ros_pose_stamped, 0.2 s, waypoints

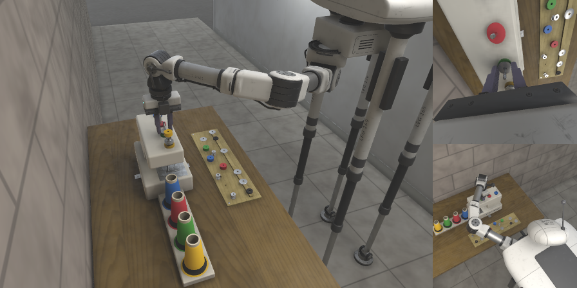R 814 -17 207, 0 -1 -100, -100 1 0, 27. Base. Camera 949 869 775, -27 -77 -58, -94 33 0
pose: {position: {x: 0.8138, y: -0.0170, z: 0.2070}, orientation: {x: 0.705, y: -0.709, z: 0.004, w: 0.001}}
gripper: {position: 0.0269}
base: {forward: 0.0000, left: 0.0000, turn_left: 0.000}

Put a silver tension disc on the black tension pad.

pose: {position: {x: 0.8139, y: -0.0170, z: 0.2067}, orientation: {x: 0.708, y: -0.706, z: 0.003, w: -0.001}}
gripper: {position: 0.0369}
base: {forward: 0.0002, left: 0.0002, turn_left: 0.000}
